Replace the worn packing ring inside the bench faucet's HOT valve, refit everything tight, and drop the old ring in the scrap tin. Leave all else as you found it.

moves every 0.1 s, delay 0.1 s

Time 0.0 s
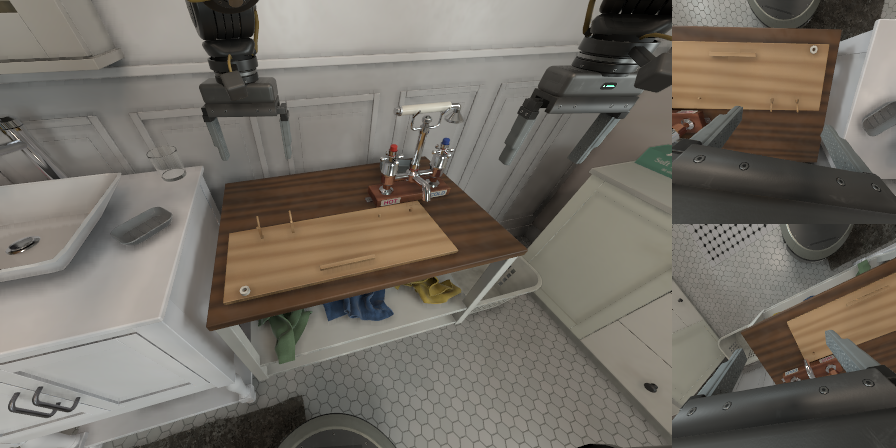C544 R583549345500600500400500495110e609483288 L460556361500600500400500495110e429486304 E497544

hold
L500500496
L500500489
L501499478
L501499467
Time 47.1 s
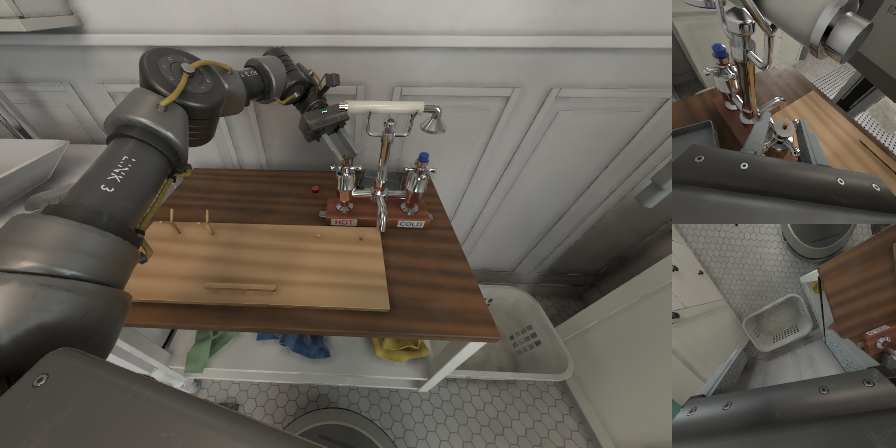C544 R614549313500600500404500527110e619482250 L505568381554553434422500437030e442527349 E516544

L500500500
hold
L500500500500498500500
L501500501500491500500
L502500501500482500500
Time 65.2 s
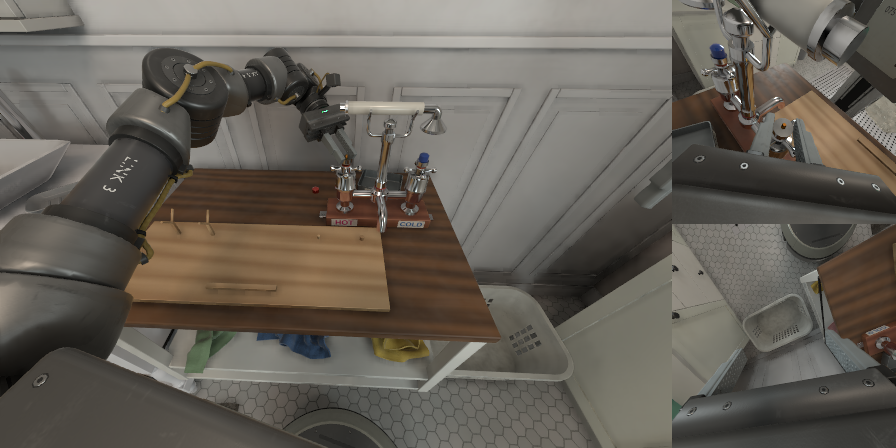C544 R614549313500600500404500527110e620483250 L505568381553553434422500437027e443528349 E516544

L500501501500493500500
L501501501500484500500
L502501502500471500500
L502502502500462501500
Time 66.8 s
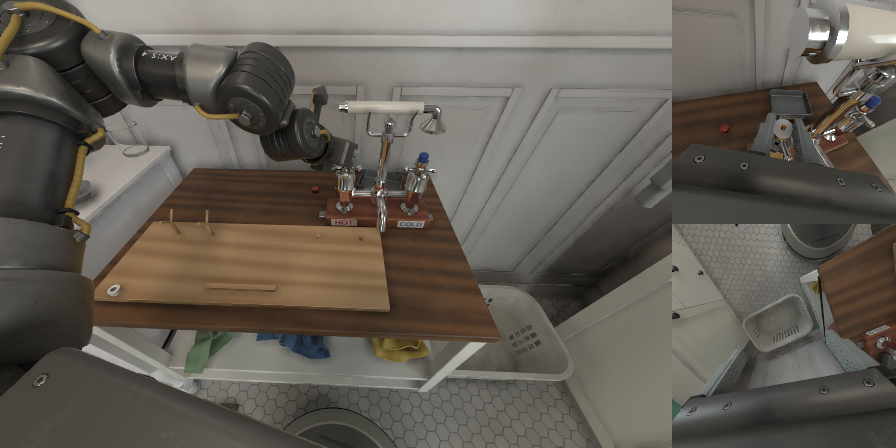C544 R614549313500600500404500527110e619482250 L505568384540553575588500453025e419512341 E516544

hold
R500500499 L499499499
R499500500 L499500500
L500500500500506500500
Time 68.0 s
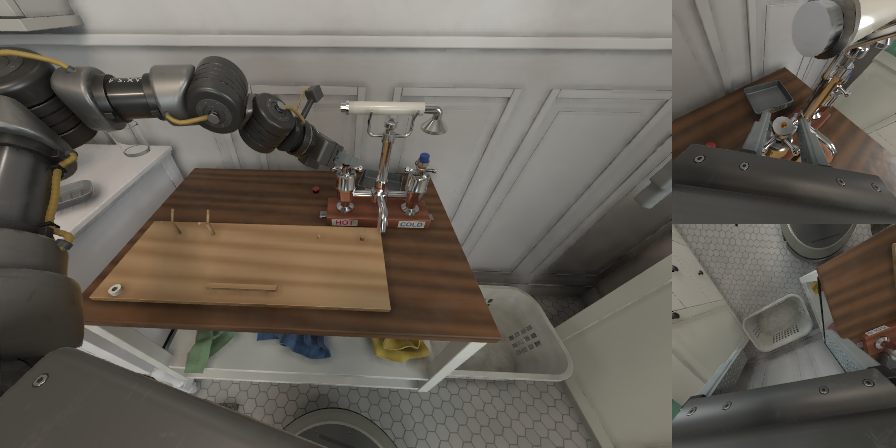C544 R614549313500600500404500527110e620482250 L506569383576555535541500409038e394529338 E516544

L500499497500555498500
L500500496500553499500
L500500495499551499500
L500499495499550499500
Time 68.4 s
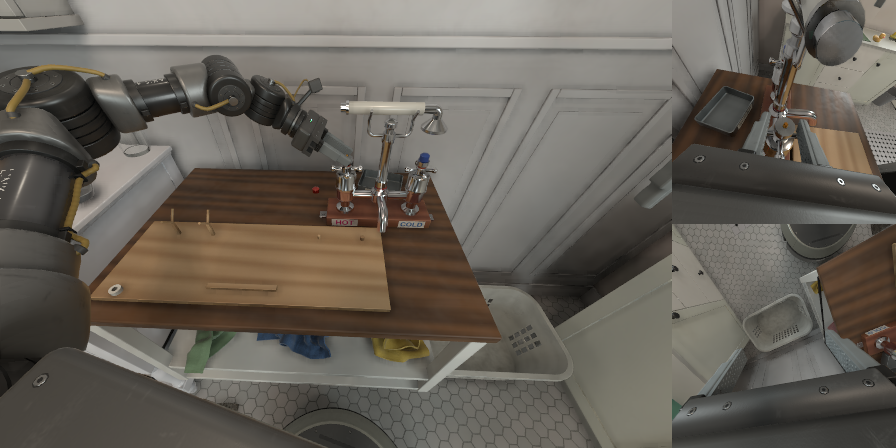C544 R614549313500600500404500527110e620482250 L506569382581553475471500404038e411528345 E516544

L500498496500544500500
L499498497501536500500
L499499497500524501472
L498500498500512501500
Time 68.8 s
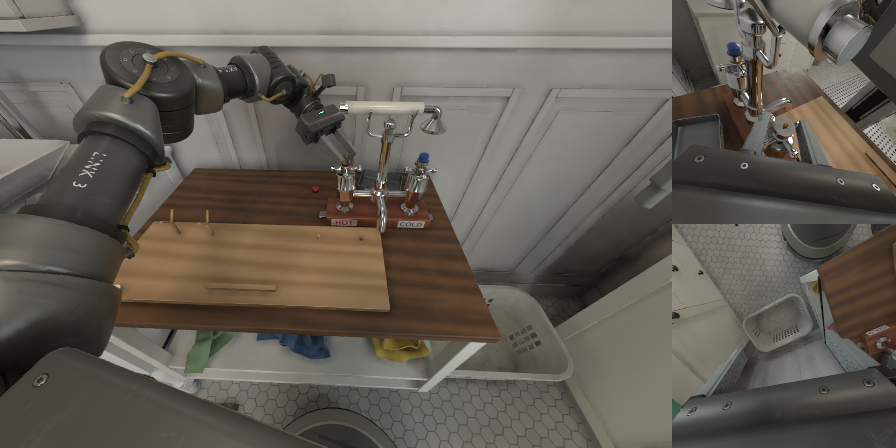C544 R614549313500600500404500527110e619482250 L505568381557553437426501433038e440527349 E516544

L499500499
hold
hold
hold
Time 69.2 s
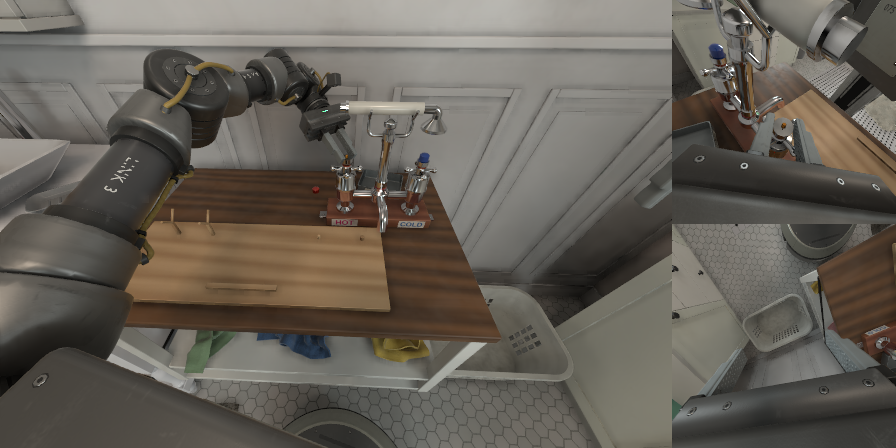C544 R614549313500600500404500527110e620482250 L505568381553553433422500438027e443528349 E516544

L501500500500495500500
L501500500500486500500
L502500501500474500500
L503501502499463500500
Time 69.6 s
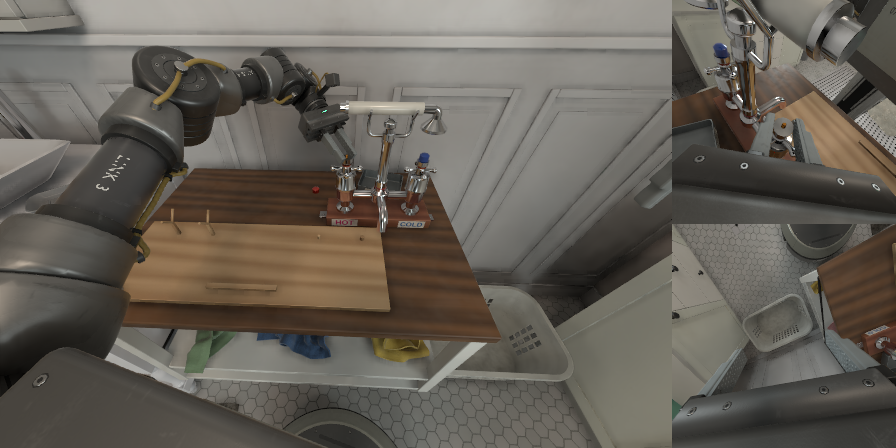C544 R614549313500600500404500527110e620483250 L506568381558553437426500432027e438526349 E516544

L502501503500456501500
L500500504500452501500
L500500504500449502500
L499499504500448501500
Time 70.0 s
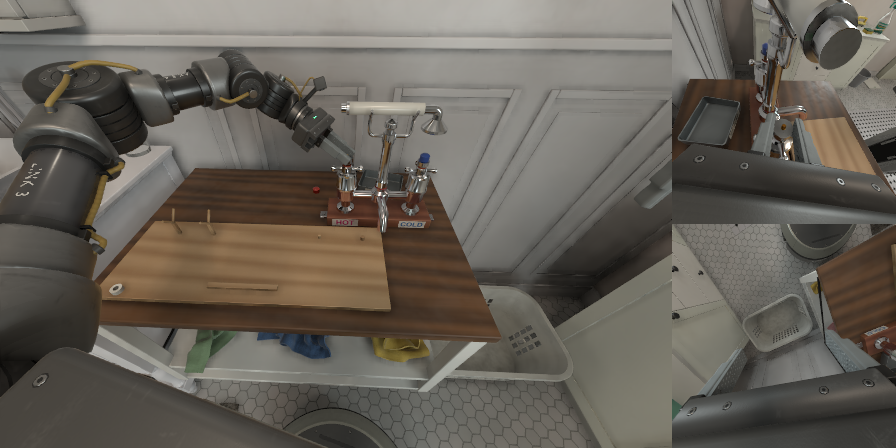C544 R614549313500600500404500527110e620483250 L507568382584552483481500402025e401533343 E516544

L499498504499445501500e471495485
L498498504499444501500
L498498503499444501500
L497498502499449500500
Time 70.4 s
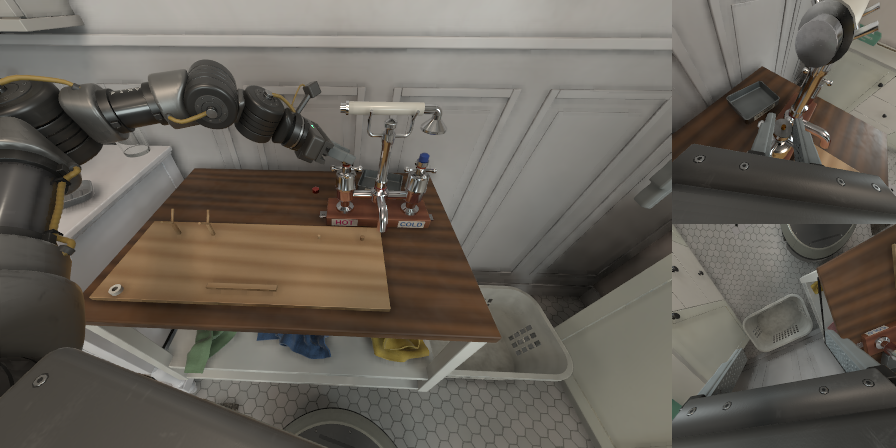C544 R614549313500600500404500527110e620483250 L506568383576554537543500410025e394531339 E516544

L497498500500455500500
L498497500501462499500
R499499500 L498496499501469499500e578448490
L498495499501478499500e559457485
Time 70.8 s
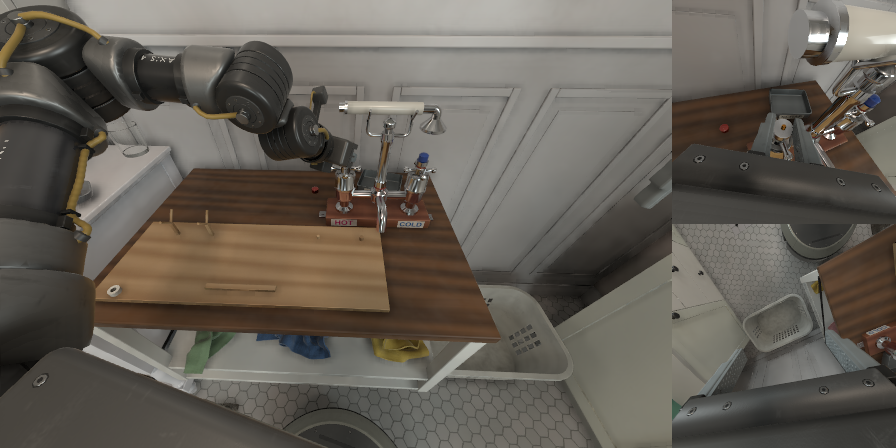C544 R614549313500600500404500527110e619482250 L505568384540554574588500452025e418514342 E516544

R499499499 Le532474488
R500499498 L499495498
R499499498
hold
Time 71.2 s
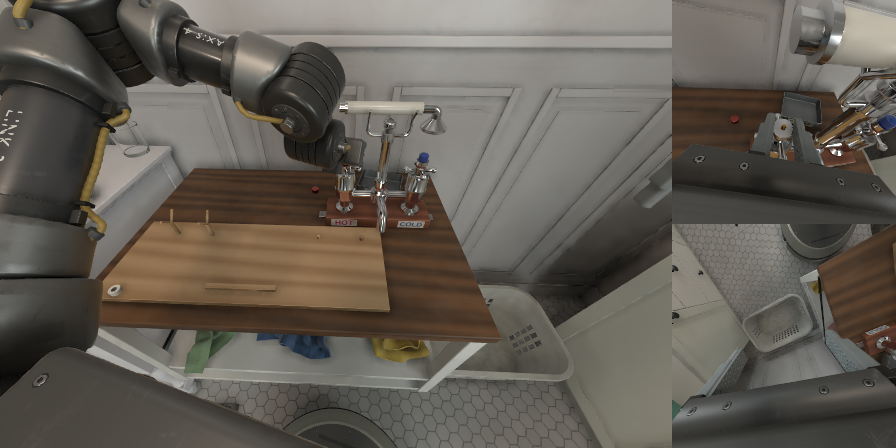C544 R614549313500600500404500527110e619482250 L504568384526554580595500470025e433504338 E516544

L499499498500500500500
hold
hold
hold
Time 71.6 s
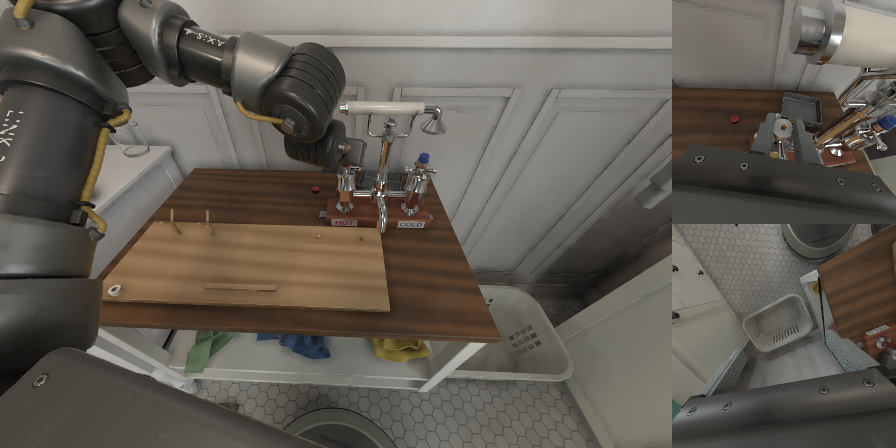C544 R614549313500600500404500527110e620483250 L505568384526554580595500470025e433504338 E516544

L500499499
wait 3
L500499499500500500513
hold
hold
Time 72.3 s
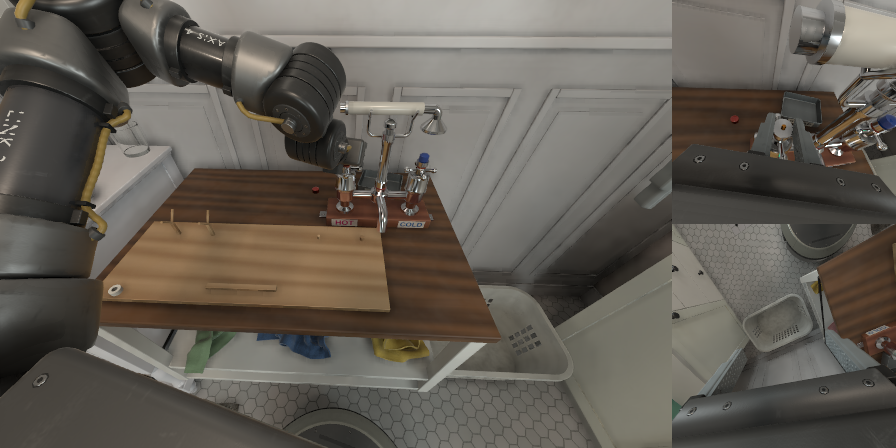C544 R614549313500600500404500527110e620483250 L505568384526554580595500470025e434504339 E516544

hold
hold
L500500500501505500500
L500498499501514500500
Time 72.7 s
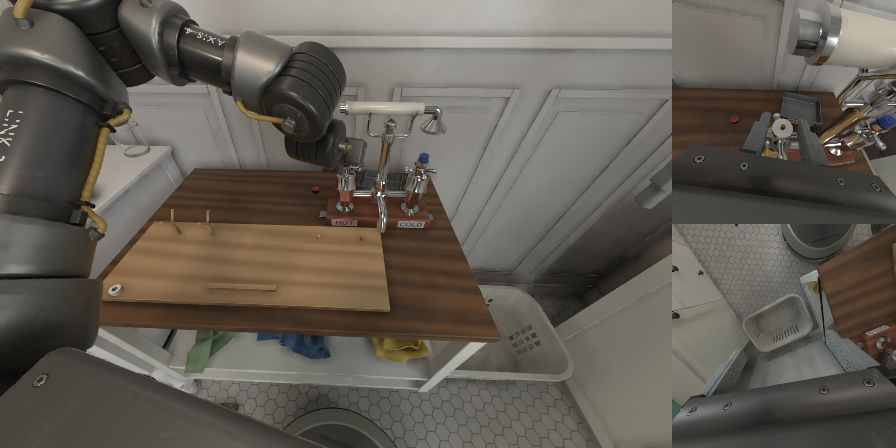C544 R614549313500600500404500527110e620483250 L505568384527554580595500468038e432504339 E516544

L500498498500525500500
L500499498499533499500
L500501499499540499500
L501500499500547499500e428552493
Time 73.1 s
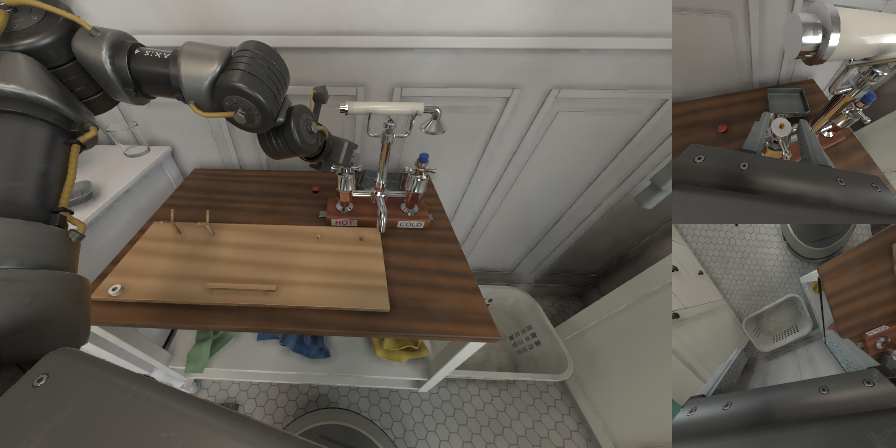C544 R614549313500600500404500527110e620483250 L506568383551555567580500440038e414513341 E516544

L502499498501553499500
L502498497501557498500
L501499497501557498500
L500500497500556498500
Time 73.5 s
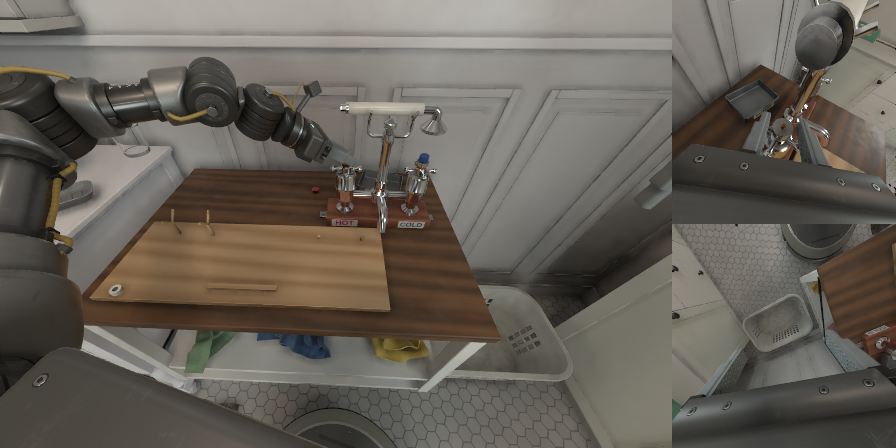C544 R614549313500600500404500527110e620483250 L506568383582554520523500403038e394530339 E516544

L501501496500553499500
L501501495499551499500
L500500495499550499500
L499498497500544499500
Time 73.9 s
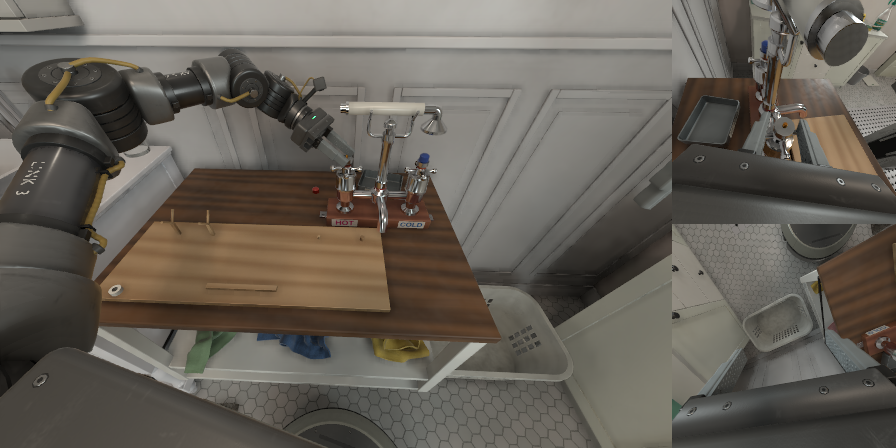C544 R614549313500600500404500527110e620483250 L506569381576553462455500410038e411529345 E516544

L499498498501535500500
L499499497500524501472
L498501497500512501500
L499500499
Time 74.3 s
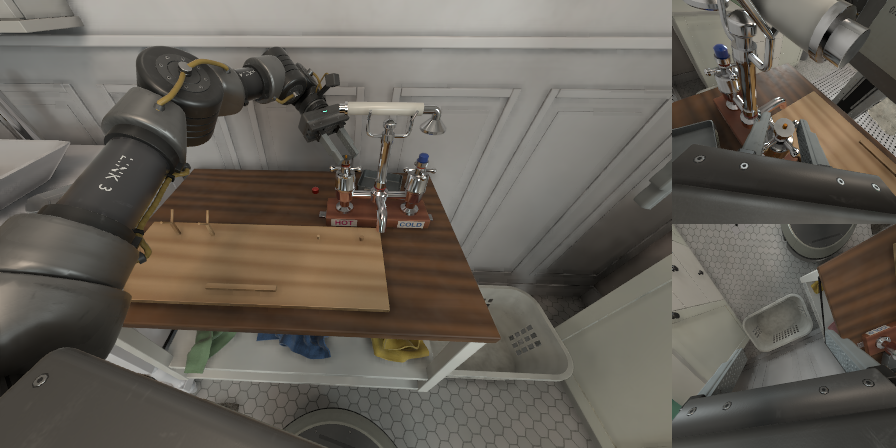C544 R614549313500600500404500527110e620483250 L505568381553553434422500438033e443528349 E516544

L499500500
hold
hold
L500500501500495500500
L501500501500486500500
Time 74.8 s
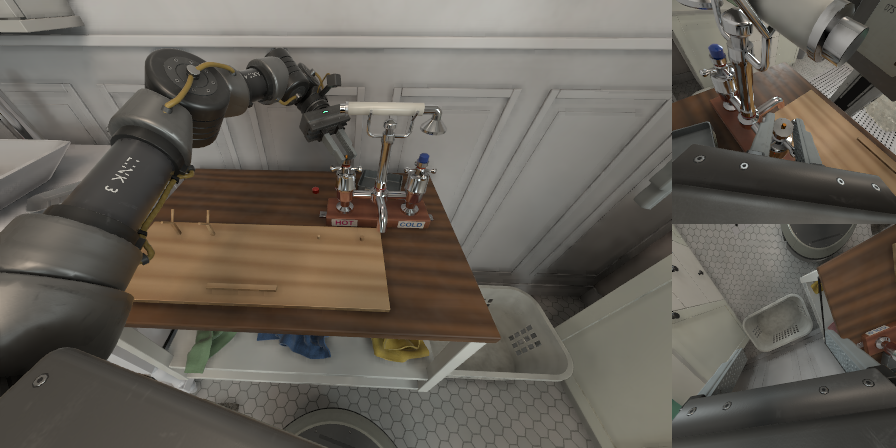C544 R614549313500600500404500527110e620483250 L505568381553553434422500438026e443528349 E516544

L502500502500474500500
L502500502500463501500
L501500503500455501500
L500500504500451501500e411523482
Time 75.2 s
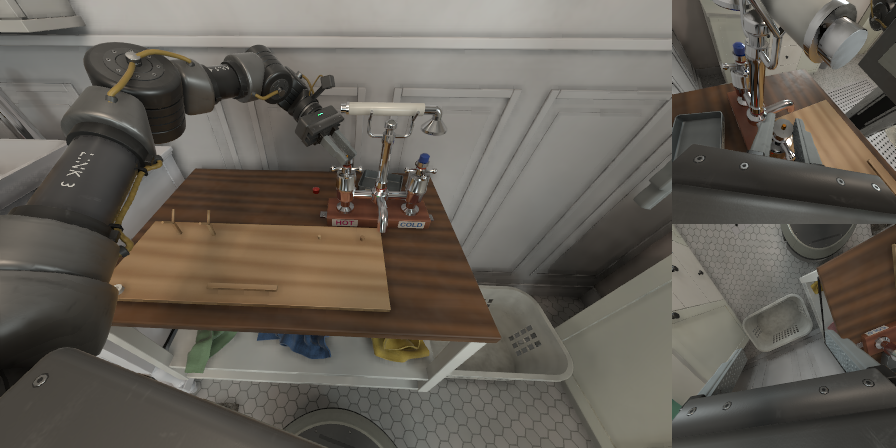C544 R614549313500600500404500527110e620483250 L507568381570553452443500418026e424526348 E516544

L499499504500450501500e431516479
L499498504500448501500e450507480
L498498504499446501500e472498486
L498498503499445501500e498482494
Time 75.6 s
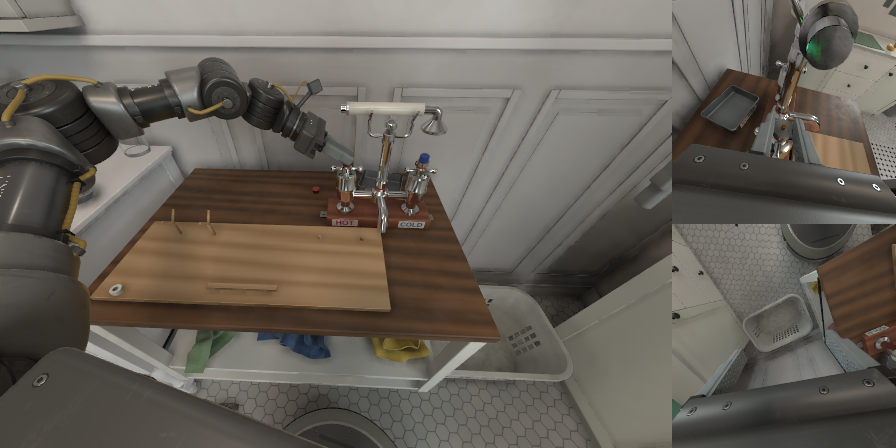C544 R614549313500600500404500527110e620483250 L507568383585553506507500400025e396534341 E516544

L497498502499446501500e526461501
L497497501500450500500
L497497501501454500500
R500500500 L497497500501460500500
